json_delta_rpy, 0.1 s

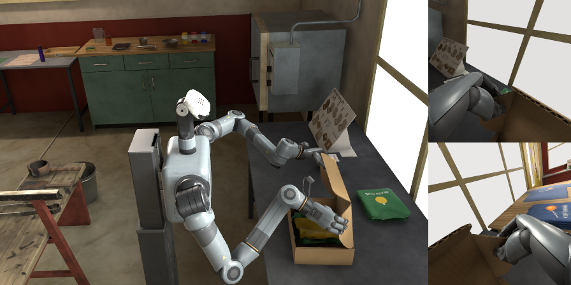R 615 -177 239, 80 23 -55, 31 -95 5, 0, tips 16 37 123, 24 51 123, 6 53 125, -14 58 122. L 651 175 249, 65 -43 -63, -60 -79 -8, 0, tips 16 -38 124, 24 -51 125, 6 -53 124, -13 -54 121. Base. Camera 192 -1305 1210, -3 87 -48, 100 1 -4

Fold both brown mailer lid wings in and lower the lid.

{"right": {"position": {"x": -1.2, "y": 2.5, "z": -0.3}, "rotation": {"roll": 0.2, "pitch": -0.1, "yaw": -1.7}, "ring": {"ring_x": 0.8, "ring_y": -1.3, "ring_z": -0.3}}, "left": {"position": {"x": -0.6, "y": -0.9, "z": -0.1}, "rotation": {"roll": -0.2, "pitch": 0.0, "yaw": 1.8}}}
